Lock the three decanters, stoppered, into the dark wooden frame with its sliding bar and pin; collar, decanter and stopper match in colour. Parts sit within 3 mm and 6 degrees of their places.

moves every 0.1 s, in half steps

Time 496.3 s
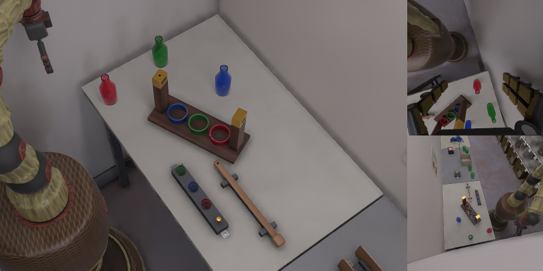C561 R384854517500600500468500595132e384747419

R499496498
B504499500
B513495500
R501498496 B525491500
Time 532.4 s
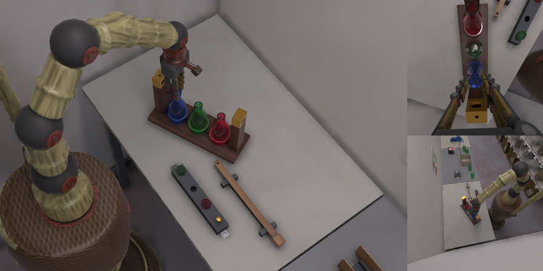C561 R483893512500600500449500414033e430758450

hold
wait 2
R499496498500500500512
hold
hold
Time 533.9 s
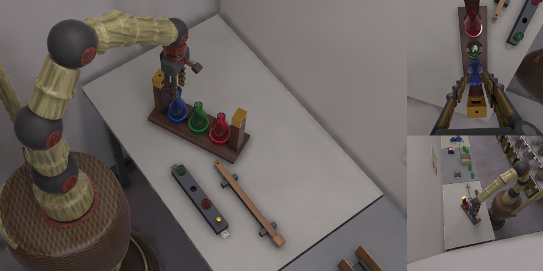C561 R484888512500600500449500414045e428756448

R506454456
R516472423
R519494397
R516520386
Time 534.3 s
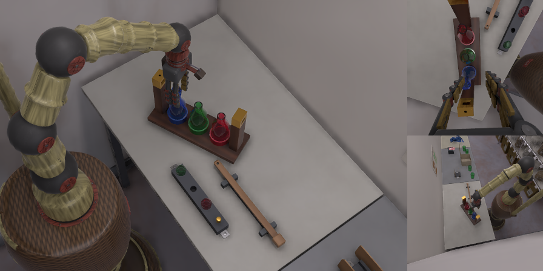C561 R486883498500600500449500414056e425753439

R509542388500502500500
R504560393498510499500
R503568397498516499500
R500572398498520499500
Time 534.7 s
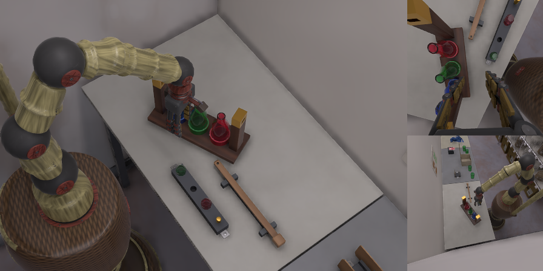C561 R488893477500600500445500417056e425753433

R497574401500518500500
R496576407
R497574418499504498500
R496564443
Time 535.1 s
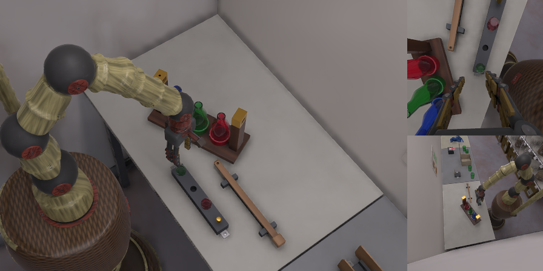C561 R488909459500600501438501421056e431756431

R497548466
R498528485
R500512494
hold
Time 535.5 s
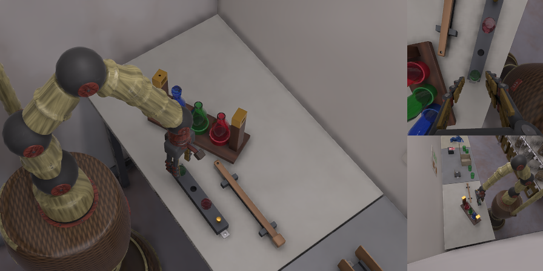C561 R488916455500600500438500422056e435759432

hold
R499508498
R499522498
R499536498
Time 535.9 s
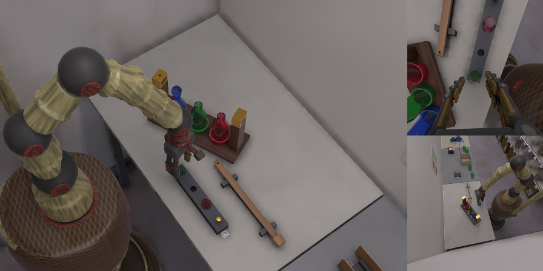C561 R488918455500600500438500422056e437760433

R501540498500500500469
R499534498
R499522498
R497510497
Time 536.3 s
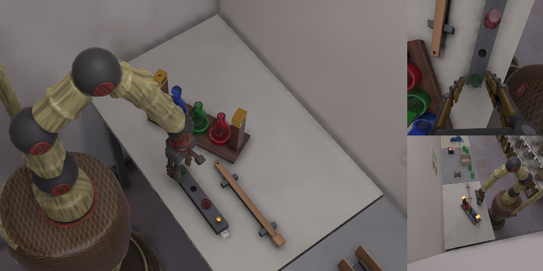C561 R488925455500600500438500422056e443764435

R497502497
hold
hold
hold
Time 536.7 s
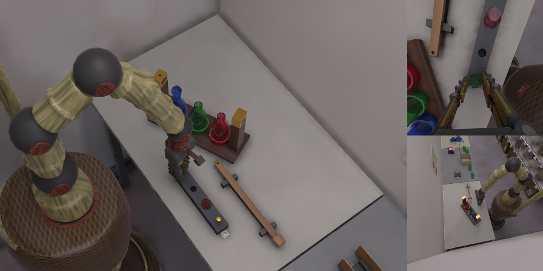C561 R488926455500600500438500422034e443764435

hold
hold
R499486498
R499476498
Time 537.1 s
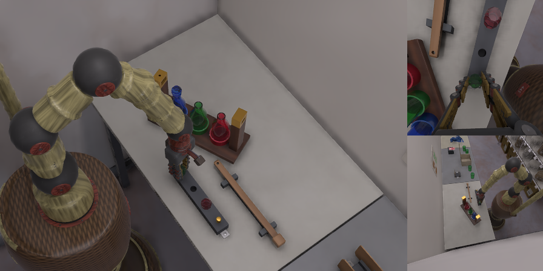C561 R488926455500600500438500422033e443764435

R499464498
R498458499
R505448512500500500490
R513442529
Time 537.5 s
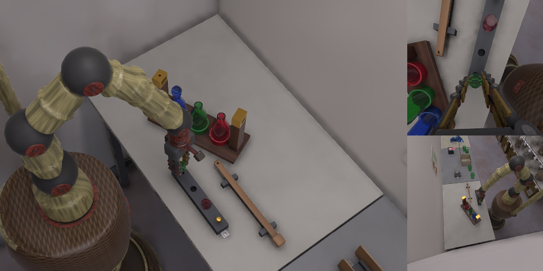C561 R488918456501600500438500422033e437760433

R521432550
R527422564502498501500
R529416573502494501500
R528414577502490501500
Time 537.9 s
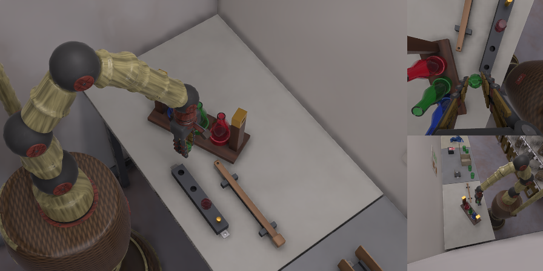C561 R493903468501600500439500421032e432756434

R527416579500488500500
R527420581500488500500
R525430586500490500500
R523442592501490502500
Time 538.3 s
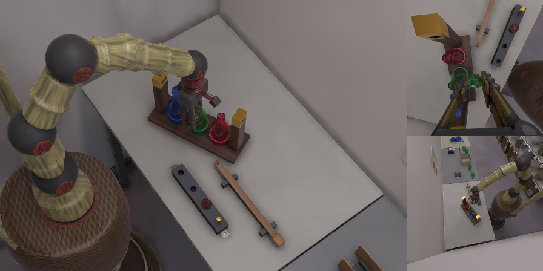C561 R498888485501600499446499416032e431754437

R519462587502492501500
R514480573502494501500
R506502545
R502512521
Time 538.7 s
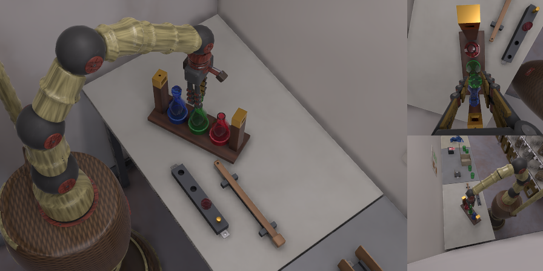C561 R501883500500600499449499414032e435756444

R499514504
R499506498
hold
R499498498
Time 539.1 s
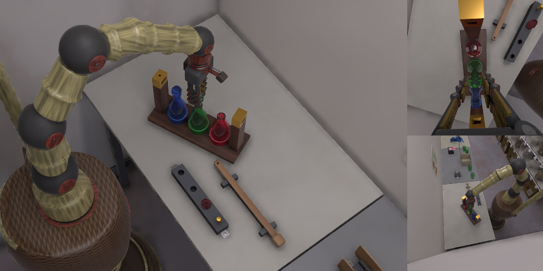C561 R501886501500600500449500414032e436757445

hold
hold
hold
R499502496
R499508496
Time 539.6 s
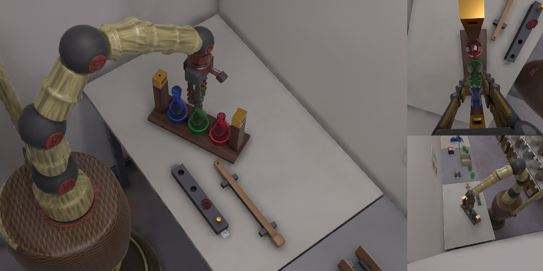C561 R502886501500600500449500414032e436757445

R499514496
R499516498
R499520498
R497520497
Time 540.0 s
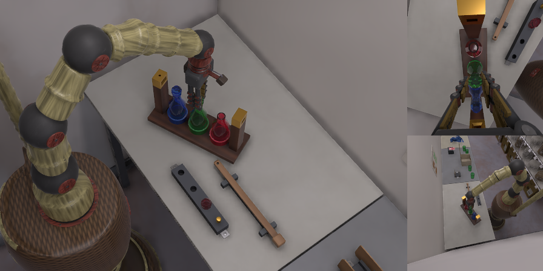C561 R502890501500600500449499414032e437759447

R499516498
R499510498
hold
hold
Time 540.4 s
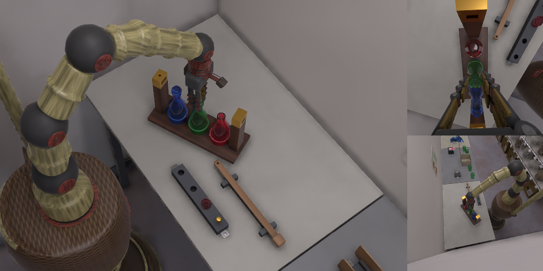C561 R502893501500600500449500414032e438759448

R499496498
hold
hold
hold
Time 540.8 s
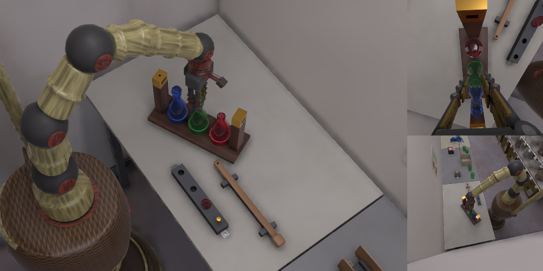C561 R502893501500600500449500414032e438759448

R499496498500500500513
hold
hold
hold
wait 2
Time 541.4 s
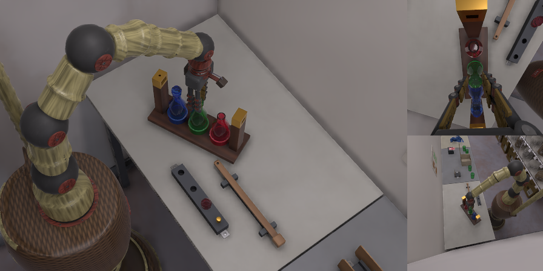C561 R502893501500600499449499414041e439760448

hold
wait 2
R499492498
R497486495
R497474495
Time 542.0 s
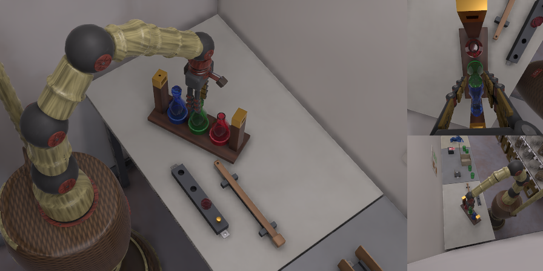C561 R502892501500600499449499414046e438759447

R497462495501500498510
R504454485
R511454468
R518464445
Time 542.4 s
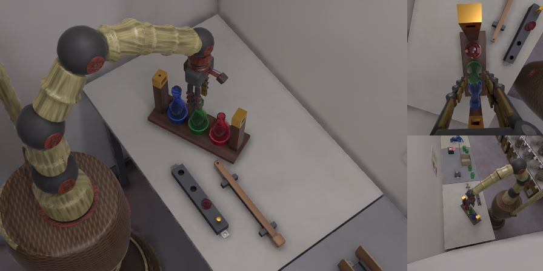C561 R503884499501600500449500414046e435756443

R521478427
R516498407
R510518393
R501534388
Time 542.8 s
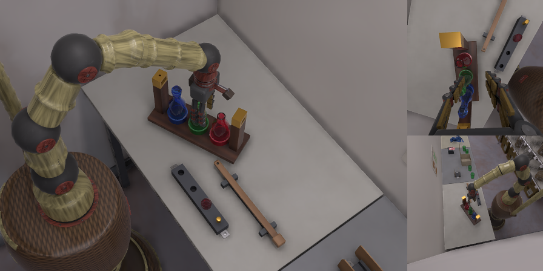C561 R506884482500600500449500414056e433754436

R499544389
R498548391498502499500
R500550392498508499500
R502550392500512500500
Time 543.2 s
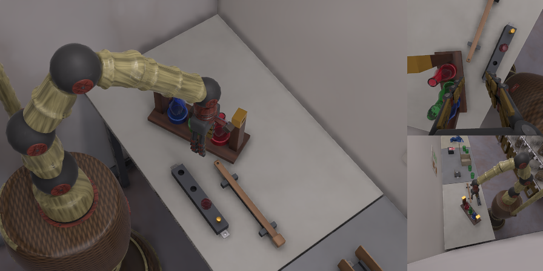C561 R506893460500600500448500415056e434755430

R502552392500514500500
R504556393498514499500
R505558395498512499500
R505556404498508499500
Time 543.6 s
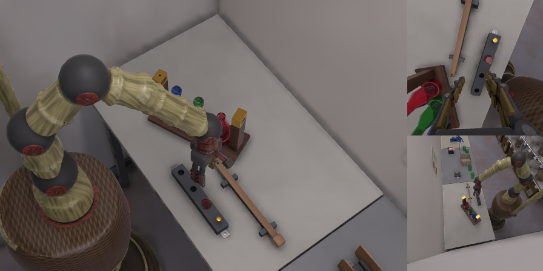C561 R508905439500600501440501420056e439758425

R504552414
R502544436
R501536461
R501524484
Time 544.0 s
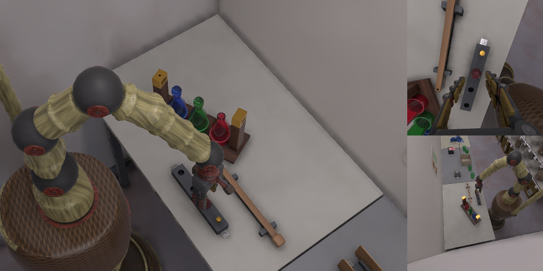C561 R508914426500600501439501421056e446761421

R499512496
hold
R498498499
hold
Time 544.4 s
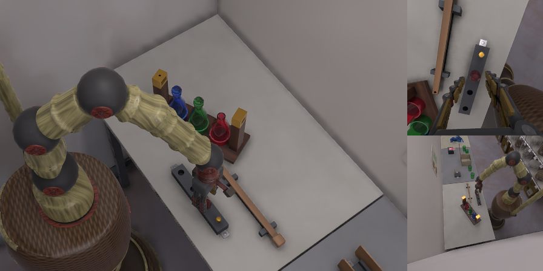C561 R509916425500600500439500421056e447762421

hold
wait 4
R498498501
hold
hold
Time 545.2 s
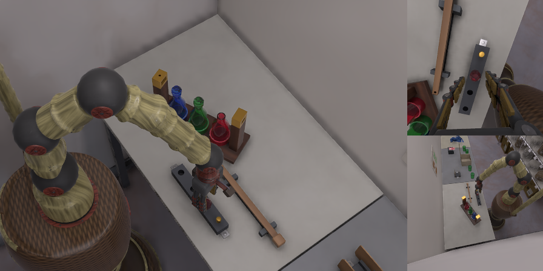C561 R509916426500600500439500421056e447762421

hold
R498508499
R498520499
R498534499
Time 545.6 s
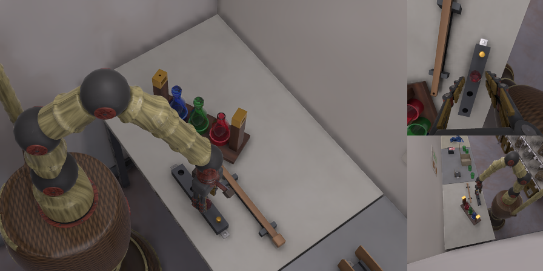C561 R509919426500600500439500421056e449763421

R498538499500502500469
R498534499
R498522499
hold
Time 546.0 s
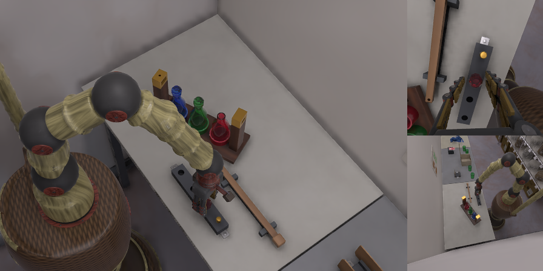C561 R509926426500600500438500421056e454767421

R496502499
hold
hold
hold
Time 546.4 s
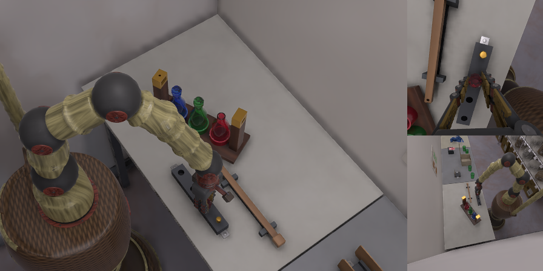C561 R509926426500600500438500421034e455767421

hold
hold
R499486498
R498474499
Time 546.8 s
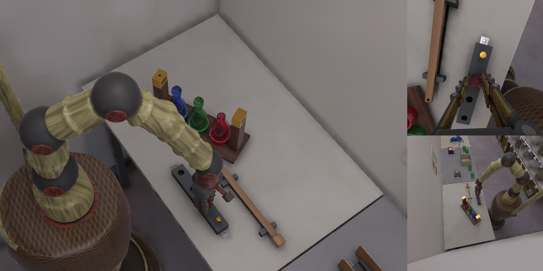C561 R509925426500600500438500421033e454767421

R498462499
R498458501
R499450516
R498446535500498500500
